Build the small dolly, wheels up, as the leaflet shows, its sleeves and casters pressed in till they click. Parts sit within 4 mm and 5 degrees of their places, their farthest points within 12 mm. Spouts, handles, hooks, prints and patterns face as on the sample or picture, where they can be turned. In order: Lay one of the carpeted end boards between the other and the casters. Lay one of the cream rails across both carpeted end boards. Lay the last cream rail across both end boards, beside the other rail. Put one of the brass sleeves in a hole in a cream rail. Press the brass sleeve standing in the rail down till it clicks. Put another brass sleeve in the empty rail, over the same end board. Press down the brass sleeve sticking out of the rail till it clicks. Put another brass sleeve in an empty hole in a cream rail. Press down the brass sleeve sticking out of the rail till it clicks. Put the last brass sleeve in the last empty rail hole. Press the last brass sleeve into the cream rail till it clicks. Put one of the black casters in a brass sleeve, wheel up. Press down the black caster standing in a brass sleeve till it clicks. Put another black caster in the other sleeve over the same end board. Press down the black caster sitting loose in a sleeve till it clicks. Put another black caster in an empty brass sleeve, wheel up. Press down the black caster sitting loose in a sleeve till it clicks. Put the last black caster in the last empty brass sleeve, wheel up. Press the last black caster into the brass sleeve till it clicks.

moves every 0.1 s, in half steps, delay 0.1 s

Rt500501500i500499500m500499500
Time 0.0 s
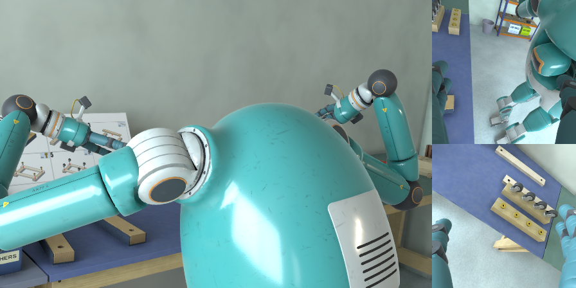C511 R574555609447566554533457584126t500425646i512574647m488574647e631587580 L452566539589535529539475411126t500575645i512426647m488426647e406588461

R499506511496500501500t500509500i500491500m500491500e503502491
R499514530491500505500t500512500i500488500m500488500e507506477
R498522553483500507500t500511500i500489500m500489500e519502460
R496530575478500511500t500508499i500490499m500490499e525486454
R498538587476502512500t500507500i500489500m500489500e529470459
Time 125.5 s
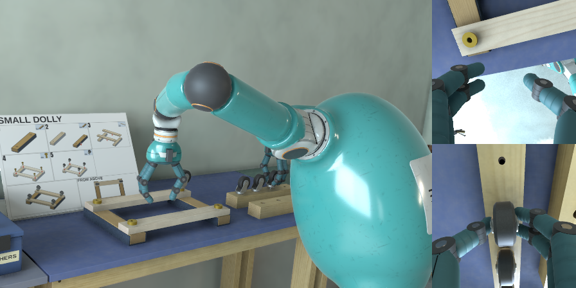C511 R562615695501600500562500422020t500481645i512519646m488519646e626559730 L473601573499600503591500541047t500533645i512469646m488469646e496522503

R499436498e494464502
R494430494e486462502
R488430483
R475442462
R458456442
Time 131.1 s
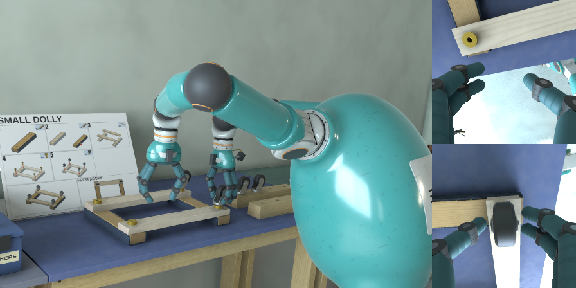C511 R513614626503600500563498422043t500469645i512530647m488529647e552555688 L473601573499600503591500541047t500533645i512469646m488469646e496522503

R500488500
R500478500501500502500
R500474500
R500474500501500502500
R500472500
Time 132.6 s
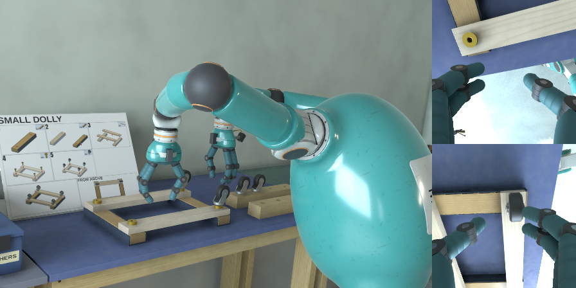C511 R511599631499600501563501422044t500469645i512530647m488530647e553547691 L473601573499600503591500541047t500533645i512469646m488469646e496522503

R495516506
R500520500
R500522500
R500526500m500501500
R500532500i500502501
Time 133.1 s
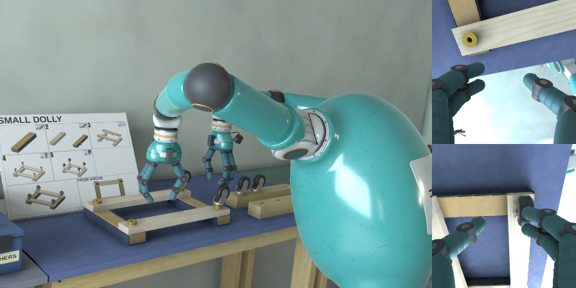C511 R510602633499600500563501422044t500469645i512529646m488529646e554548692 L474601573499600503591500541047t500533645i512469646m488469646e496522503

R498530501
Ri500504503m500504502
hold
Ri500505504m500505503
R499524503i500506504 L499498503
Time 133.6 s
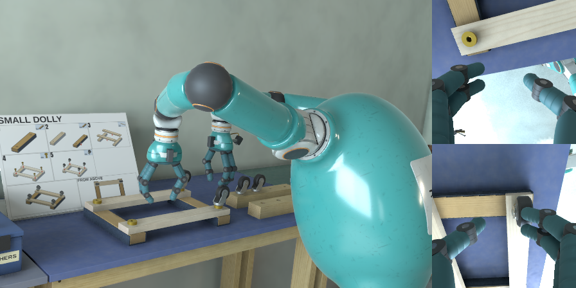C511 R510603633500600499563499422043t500469645i512528644m488528645e554549692 L474601573499600503591500541047t500533645i512469646m488469646e496522503

R499508503m500506503 L507492515500492500500
R501490504i500506504m500506503 L518486530500484500500
R516470518i500506503 L530486549500474500500
R534452535i500502501m500501501 L544490566499466498500
R553462555i500497499m500498499 L553494575499464498500
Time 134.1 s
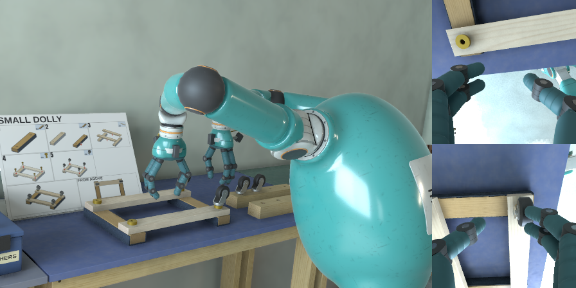C511 R511599635500600500563500422048t500469645i512534648m488534648e555547694 L477599579498600503586500551047t500533645i512469646m488469646e492525506

R564480568i500496498m500497498 L555498579499462498500
R570490574 L553500582500462500500
R570490576 L553500580500462500500e440544597
R570492574 L555500579499462498500e450538606
R570492574 L555500579499460498500e460530611
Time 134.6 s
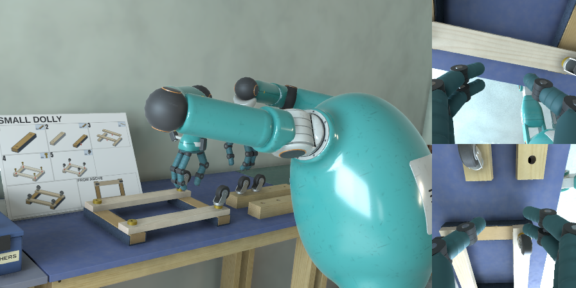C511 R528593653499600501562501422045t500469645i512531647m488531646e571544712 L492598601498600502563500577047t500533645i512469646m488469646e474539527

R570494574 L555502579499460498500
R570492574 L553500580500462500500
R570496574 L554502577500462500500
R570492574 L555500579502462499500
R570492574 L555502579501462497500
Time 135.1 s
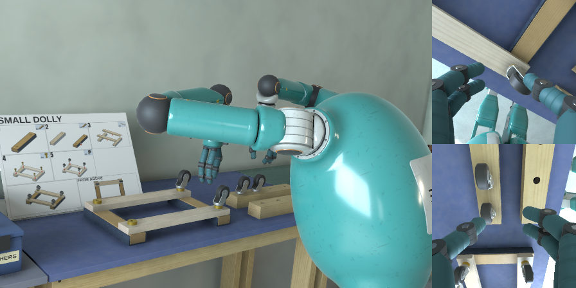C511 R548591673499600501562501422045t500469645i512530647m488531646e598543726 L506598622498600501532500595047t500533645i512469646m488469646e467546559

R569492572 L552502578499462498500
R569494572 L552500578500462500500
R570494574 L555500579500462500500e531494599
R570492574e624462480 L555500579501462497500
R572492574 L555500579501462497500
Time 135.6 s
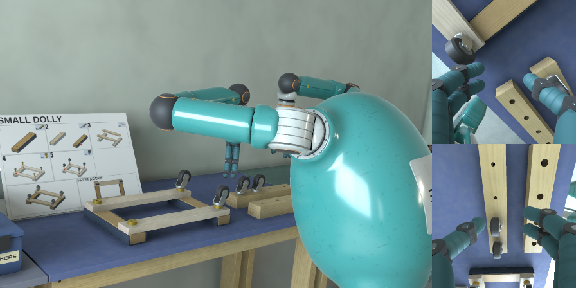C511 R567589693500600501563501422045t500469645i512530647m488531646e631538729 L521598644498600500496500600047t500533645i512469646m488469646e473547589

R570492574 L552500578502462499500
R570492574 L552500578500462500500
R567492573 L555502579500462500500
R564492568 L555506579502464499500
R550494553 L554516577502464499500
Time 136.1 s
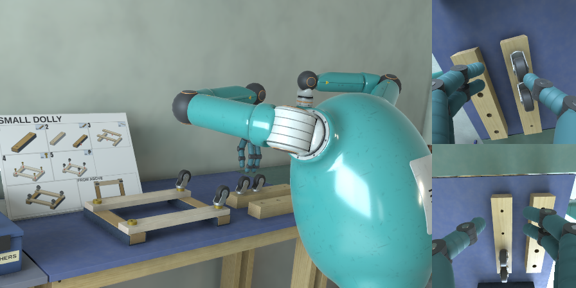C511 R587586713500600501563501422045t500469645i512531647m488531646e661526717 L536598666499600499461500592047t500533645i512469646m488469646e487547612

R532496536 L548532573502464499500
R516500518 L536560554502474499500
L520582529502486499500
L507576510
L501552502
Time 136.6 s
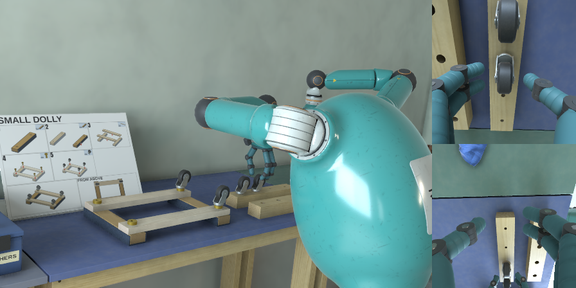C511 R595586722500600501563500422045t500469645i512531647m488531646e668521711 L547610682499600499438500578047t500533645i512469646m488469646e501553625

L498526501
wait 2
R500500500 L500500500
Lt500496500i500504500m500504500
L499500498499498498500i500505500m500505500
L499500496t500496500
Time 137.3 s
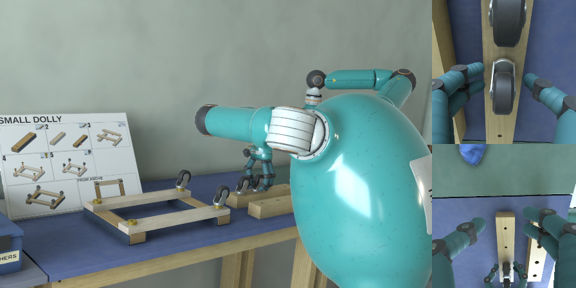C511 R595586722501600501563501422045t500469645i512531647m488531646e668522711 L547618683500600500438500578046t500532645i512469646m488469646e501557624

L499500496t500496500i500505500m500505500
Lt500496500i500504500m500505500
Lt500496500i500504500
Lt500496500i500504500m500504500
Lt500496500i500504500m500504500
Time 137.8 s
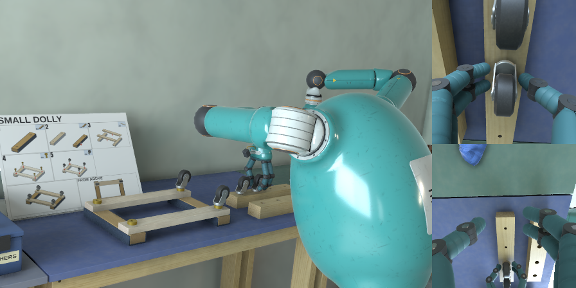C511 R595586722501600501563501422045t500469645i512531647m488531646e668522711 L547618682500600500437500578032t500526645i512476646m488476646e501557624

Lt500496500i500504500m500504500
Lt500496500i500504500m500504500
Lt500496500i500504500m500504500
Lt500501500i500501500m500499500
Lt500493497i500505498m500506498
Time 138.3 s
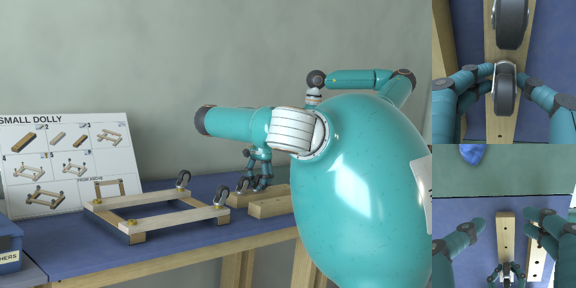C511 R595586722501600501563501422045t500469645i512531647m488531646e668522711 L547617682500600500437500578024t500522645i512481647m488481647e501557624

Lt500484494i500511496m500512496
L500498500t500477491i500516494m500517494
L500480500t500479491
L500456500i500517494m500517494
L498440501
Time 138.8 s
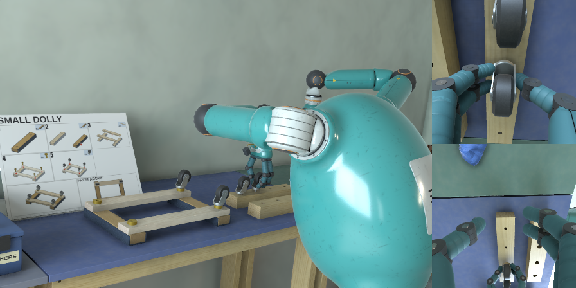C511 R595586722501600501563500422045t500469645i512531647m488531646e668522711 L547614682500600500437500578020t500519645i512482646m488481646e500556624

L496434499
L489428493
L477428486
L452444473
L430464459
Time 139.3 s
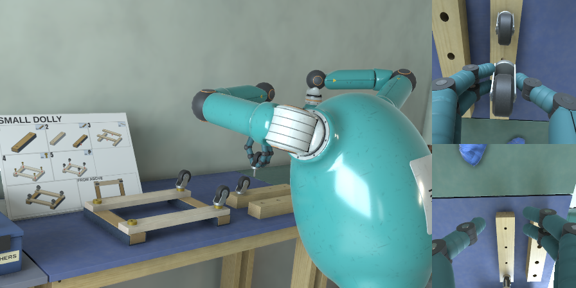C511 R595586722500600501563501422045t500469645i512531647m488531646e668522711 L543596680500600500437500578020t500519645i512482646m488482646e498546623

L415484449
L408496447
L405500446498498501500
L405500444
L405500446
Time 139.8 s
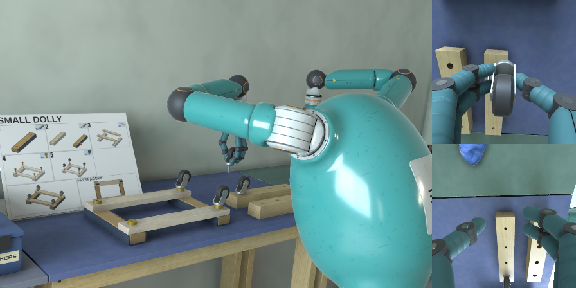C511 R595586722500600501563501422045t500469645i512531647m488531646e668522711 L519593666500600500436500577020t500519645i512482646m488482646e482545605

L405500446
L407500446
L407500446
L405500446
L405500444
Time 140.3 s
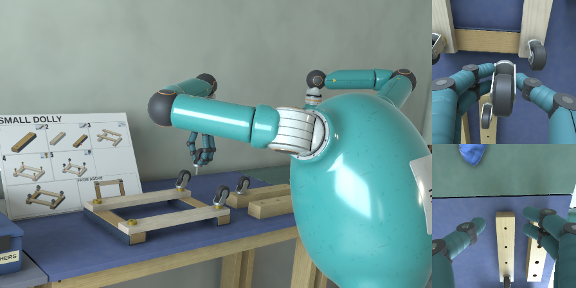C511 R595586722500600501563501422045t500469645i512531647m488531646e668522711 L493593651500600499436501577020t500519645i512482646m488482646e471545583

L405500446
L407500446
L405498446500498500500
L405498446
L407500446
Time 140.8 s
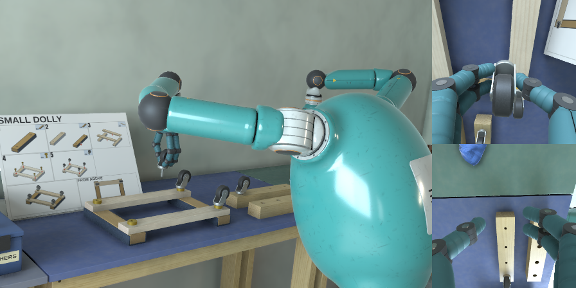C511 R595586722500600501563501422045t500469645i512531647m488531646e668522711 L467593636501600499436501577020t500519645i512482646m488482646e467545564

L407500446
L405500446
L405500446
L408502447
L412508448
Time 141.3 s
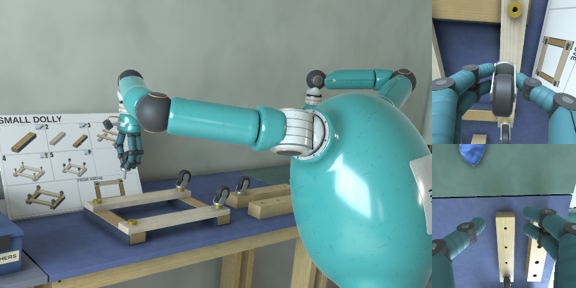C511 R595586722500600501563501422045t500469645i512531647m488531646e668522711 L441593621501600499436501577020t500519645i512482646m488482646e468544553

L428528458
L449548472
L472552486
L490544495501498502500
L499524498
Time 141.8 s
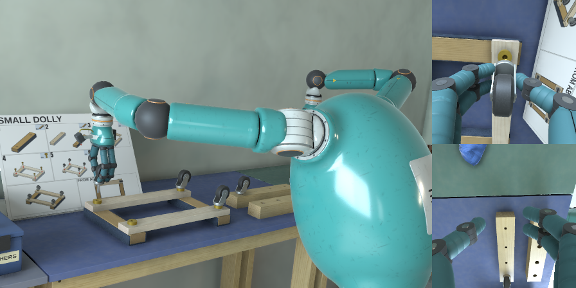C511 R595586722501600501563501422045t500469645i512531647m488531646e668522711 L426603613501600499436501576020t500519645i512482646m488482646e467548552

L502508499
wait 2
L500500500
L500502500499500498500
L498504501499500496500
L498504501499500496500
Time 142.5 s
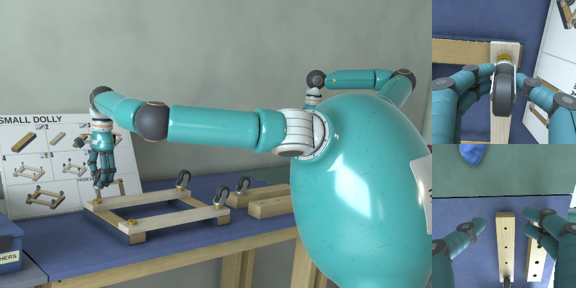C511 R595586722501600501563501422045t500469645i512531647m488531646e668522711 L426606613501600499435501576020t500519645i512482646m488482646e468549551

L500506500
L500508500499500498500
L500510500t500480492m500518493
L500510500
L500510500
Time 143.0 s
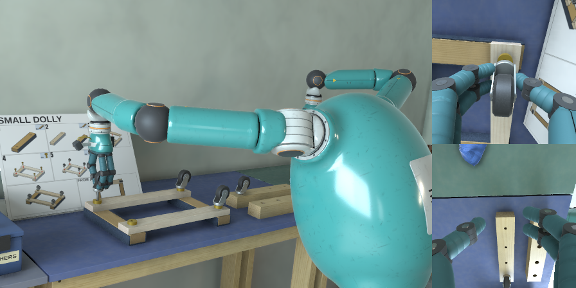C511 R595586722501600501563501422045t500469645i512531647m488531646e668522711 L426608613504600499435503576020t500519645i512482646m488482646e467550553

L500510500
L500510500
L500508500
L500508500
L500510500
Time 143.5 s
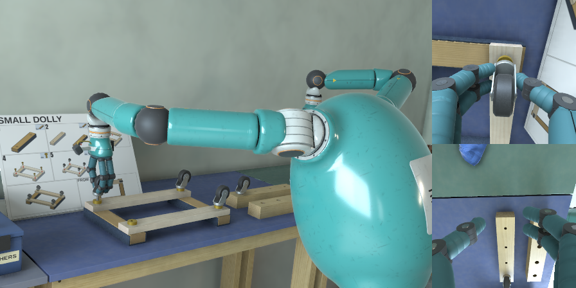C511 R595586722501600501563501422045t500469645i512531647m488531646e668522711 L426610613504600499435503576020t500519645i512482646m488482646e467552553

L500510500
L500510500e500496500
L500510500
L500508500
R500500500 L500506500
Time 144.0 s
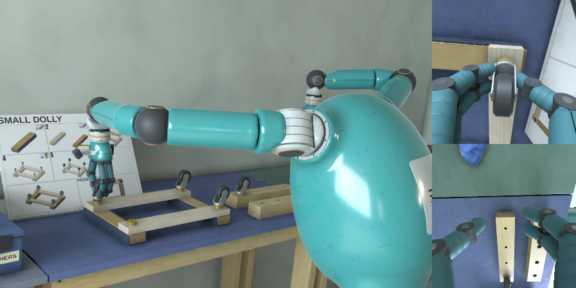C511 R595585722500600501563501422045t500469645i512531647m488531646e668521711 L426613613504600499435503576020t500519645i512482646m488482646e467552553

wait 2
L500504500t500490496i500509497m500509497
Lt500501500i500501500m500501500
Lt500502500i500499500m500499500
Lt500502500i500497500m500497500
Lt500503500i500496500m500496500
Lt500508500i500491500m500491500
Lt500510500i500490500m500490500
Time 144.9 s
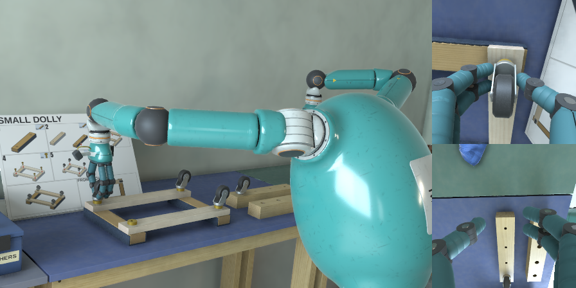C511 R595586722501600501563500422045t500469645i512531647m488531646e668522711 L426614613504600499435503576026t500523645i512479646m488479646e467552553

Lt500507500
Li500496500m500496500
hold
L500494500
L500482500
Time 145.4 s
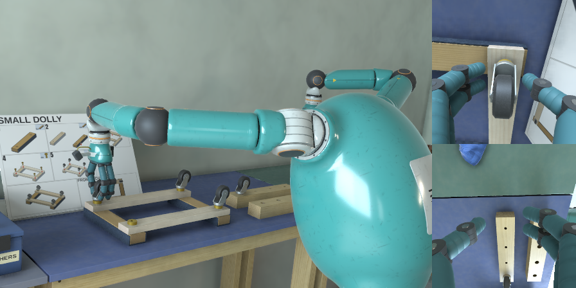C511 R595585722501600501563501422045t500469645i512531647m488531646e668522711 L426614613504600499435503576044t500531645i512470646m488470647e467552553

L500474500501500502500
L500472500
L500472500499500503500
L500472500
L500472500501500502500
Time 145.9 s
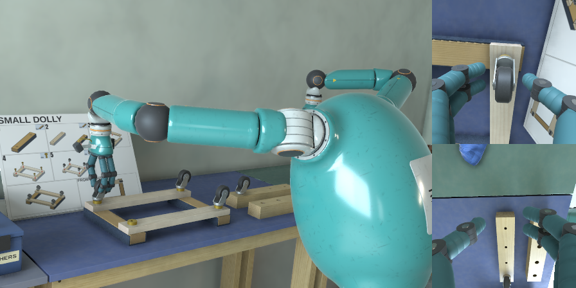C511 R595585722501600501563501422045t500469645i512531647m488531646e668522711 L426608613502600499435502576044t500531645i512470646m488470647e467549552

L502472499
L502474499
L500476500501500502500
L496482508
L490490522
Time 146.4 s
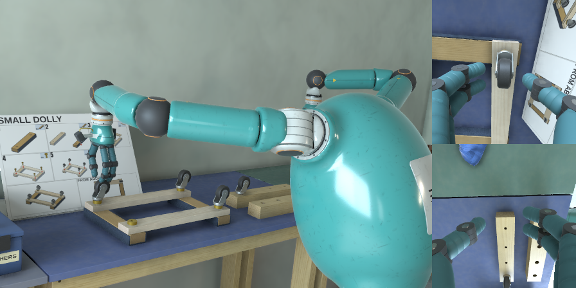C511 R595586722501600501563501422045t500469645i512531647m488531646e668522711 L426601613501600499435501576044t500531645i512470646m488470647e468546551

L485498532
L485500532
L489506525
L495514512
L499518503
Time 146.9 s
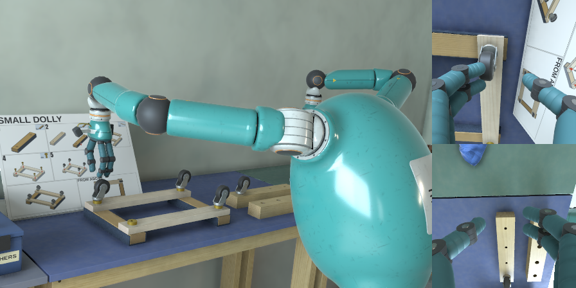C511 R595586722501600501563501422045t500469645i512531647m488531646e668522711 L423600619501600499435501576044t500531645i512470646m488470647e467547560

L499520498
L499524498
L499532498i500499501
L497534499
L497532499m500498502
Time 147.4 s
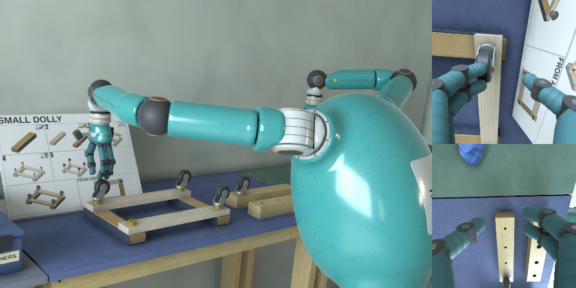C511 R596586722500600501563501422045t500469645i512531647m488531646e668521711 L423602620500600499435501576043t500531645i512471645m488471645e467548561

Li500497502m500497502
Li500497503
Li500496503
L498520501t500501500i500495503m500495503
L498500501i500494503m500494503
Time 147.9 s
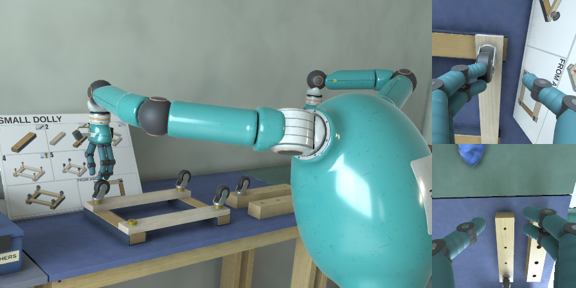C511 R596586722500600501563501422045t500469645i512531647m488531646e668522711 L423602620501600498435502576043t500531645i512471645m488471645e467548562

L518488509i500494503m500494503
L554482525m500495502
L583482537m500501500
L596490543i500502499m500503498
L599498546500502500500
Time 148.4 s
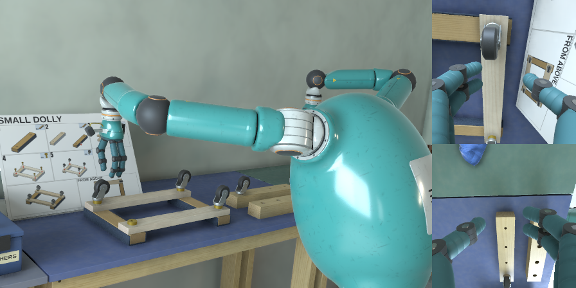C511 R595585722500600501563501422045t500469645i512531647m488531646e668522711 L433599624500600499435501576050t500532645i512465648m488465648e467547559

L599500548
L599500548i500501499
L599500546
L599500548
L599500548
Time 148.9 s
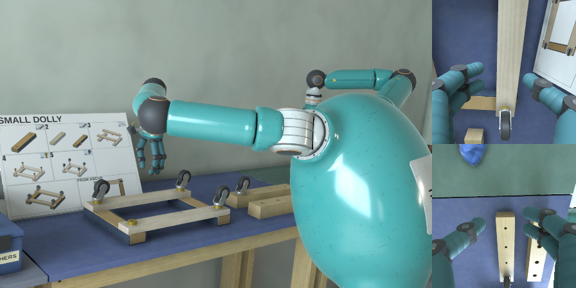C511 R595585722501600501563501422045t500469645i512531647m488531646e668522711 L461598637499600499436500577047t500532645i512468647m488469646e467548564

L599500546499502498500e507498548
L599500546
L599500546
L599502546
L599500546
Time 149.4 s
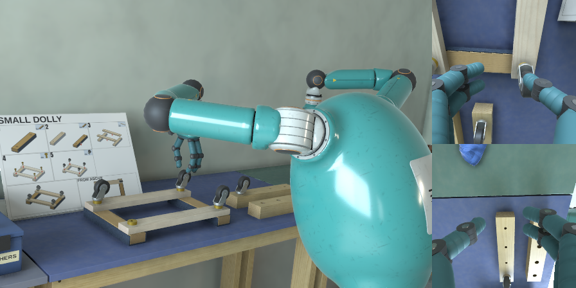C511 R595585722501600501563501422045t500469645i512531647m488531646e668521711 L488598650500600499436501577047t500532645i512468647m488469646e470548579

L599502546502502499500
L599502546
L599502546
L597508547
L597520547
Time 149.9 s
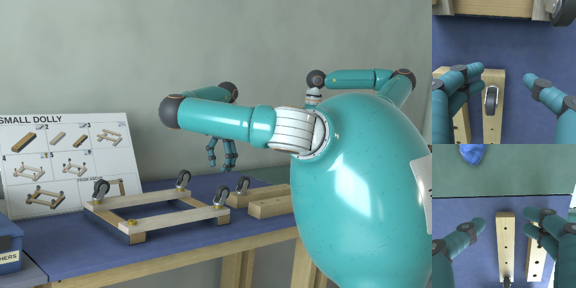C511 R595585722501600501563501422045t500469645i512531647m488531646e668521711 L515599663499600500437500578047t500532645i512468647m488469646e478549599

L579544538
L550572524
L524580509
L507566502
L500540500500502500500
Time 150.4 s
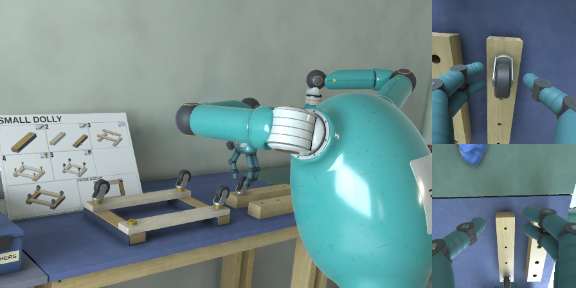C511 R595586722501600501563501422045t500469645i512531647m488531646e668521711 L533612671500600499437500578047t500532645i512468647m488469646e488557612

L500516500
hold
L500500500
hold
Lt500496500i500505500m500505500
L499500498
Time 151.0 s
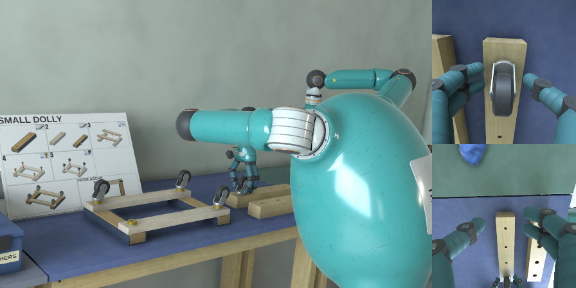C511 R595585722501600501563501422045t500469645i512531647m488531646e668521711 L533618671500600499438500578046t500532645i512468647m488469646e488559612

Li500505500
L499500498t500496500i500505500m500505500
Lt500496500i500505500m500505500
Li500505500
Lt500496500i500505500m500504500
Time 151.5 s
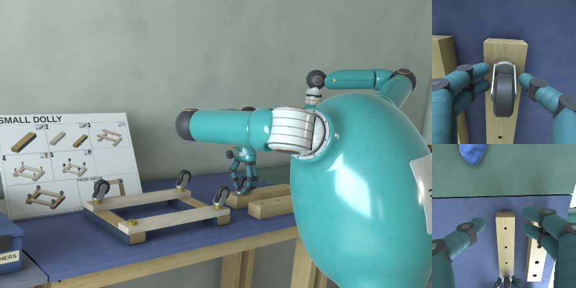C511 R595585722501600501563501422045t500469645i512531647m488531646e668521711 L533618671500600499438500578033t500526645i512476647m488476646e488559612

Lt500496500i500505500m500504500
Li500505500m500504500
Lt500496500i500505500m500504500
Lt500501500i500502500m500504500
Lt500497499i500503499m500502499
Lt500489496i500509496m500508497
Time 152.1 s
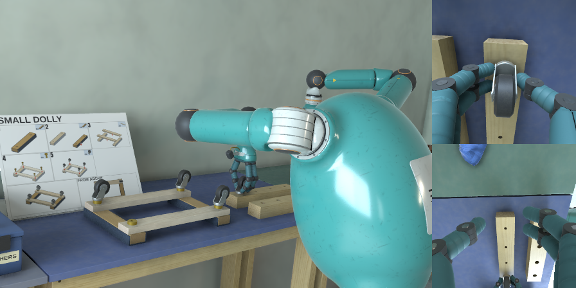C511 R595585722501600501563501422045t500469645i512531647m488531646e668521711 L533618671500600499438500578024t500522645i512481647m488481647e488559612

Lt500480492i500515494m500514495
L500488500t500478491i500517493m500516494
L500468500
L499450498m500516494
L497440497
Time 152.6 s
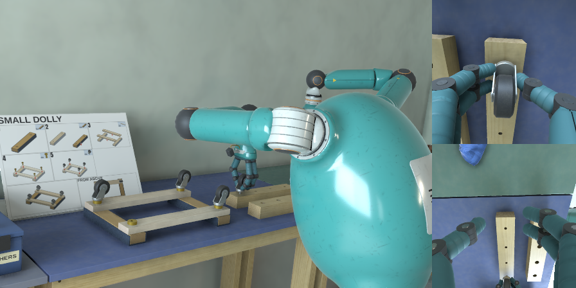C511 R595585722501600501563501422045t500469645i512531647m488531646e668521711 L533614671500600499438500578020t500520644i512482646m488482646e488558612

L487438485
L472446465
L458458446
L448472435
L441486426
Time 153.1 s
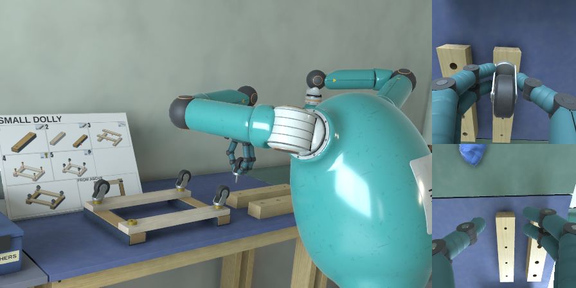C511 R595586722500600501563501422045t500469645i512531647m488531646e668521711 L527600664499600500438500578020t500520644i512482646m488482646e482550605

L437494421499498498500
L434500418
L434500418
L433500416
L434500418e481484393
